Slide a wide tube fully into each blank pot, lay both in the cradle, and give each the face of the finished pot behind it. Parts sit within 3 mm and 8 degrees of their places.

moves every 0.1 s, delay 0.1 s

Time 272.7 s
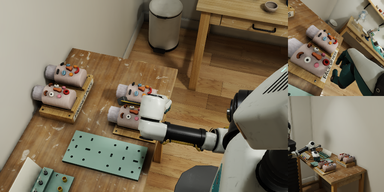C552 R513756426500600499527501596007t518531607i518563607m507543575r490540566l479539559e581725379

R495514500
R495505500
hold
hold
hold
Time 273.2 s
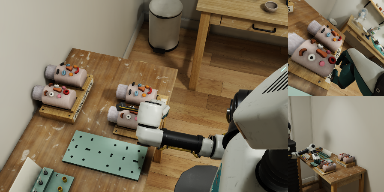C552 R511763427500600500527500596007t518531607i518563607m507543575r490540566l479539559e580727375

hold
hold
R498500500
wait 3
R497498500
R495498500
R496499500
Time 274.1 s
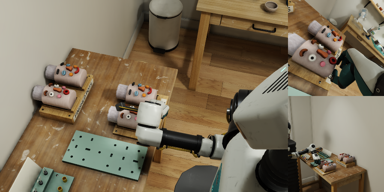C552 R511763427500600500527500596007t518531607i518563607m507543575r490540566l479539559e579727375

hold
hold
R499499499t500500499
hold
hold
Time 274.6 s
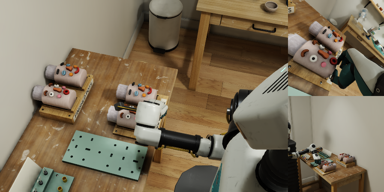C552 R510763427500600500527500596006t517532606i518563607m507543575r490540566l479539559e578727375

hold
R502498498
R505497498
R505492498
R502484499500499500500
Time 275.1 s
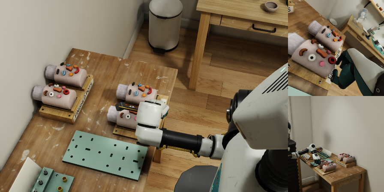C552 R511763427500600500527500596007t517532606i518563607m507543575r490540566l479539559e579727375

R499474503500497498500
R497467510500495496500t500493500i499506500
R493467519499492494500t498487502i498514500
R490470527499489492500
R488473531499487491500t498492501i499508500
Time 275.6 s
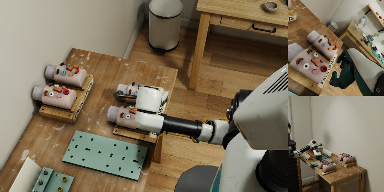C552 R511750431504600500520499598017t517525606i517570608m507543575r490540566l479539559e579723386

R487473533499487490500
R487473533500487490500t500498499
R487474531500488491500t501499499
R490480524500491493500
R494486516500494495500
